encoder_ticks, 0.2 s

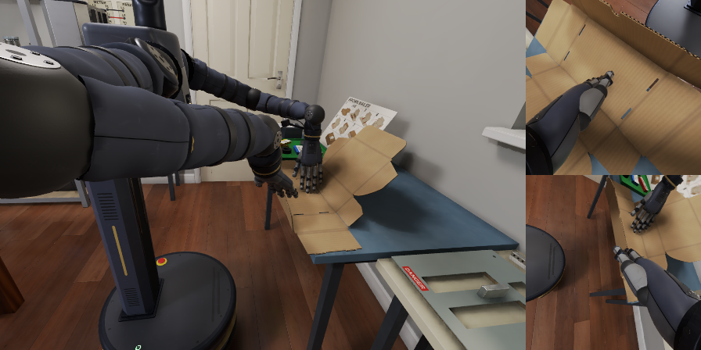R joints 40 92 -60 142 77 -49 -4, 305 -262 849, -10 -13 -99, 56 81 -17, 28, tips 56 104 74, 27 143 97, 4 151 105, -18 145 98, -40 123 85. L joints 66 23 -77 83 73 -84 -46, 533 97 785, 13 48 -87, 17 85 49, 28, tips 55 -104 74, 26 -140 101, 5 -153 102, -18 -145 97, -40 -123 85. Torso joints 633. Base. Camera 209 -732 1182, 17 88 -44, 98 -16 6
2504,3094,1364,3665,2927,1486,2002,28,56,104,74,27,143,97,4,151,105,-18,145,98,-40,123,85,2802,2315,1172,2987,2873,1093,1522,28,55,-104,74,26,-140,101,5,-153,102,-18,-145,97,-40,-123,85,633,0,0,2048

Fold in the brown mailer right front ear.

2469,3202,1326,3649,2939,1576,1974,29,55,104,74,27,143,97,4,153,102,-18,145,97,-40,123,85,2806,2296,1144,2968,2850,1070,1527,13,55,-104,75,27,-144,97,8,-137,117,-18,-145,97,-40,-123,85,632,0,0,2048
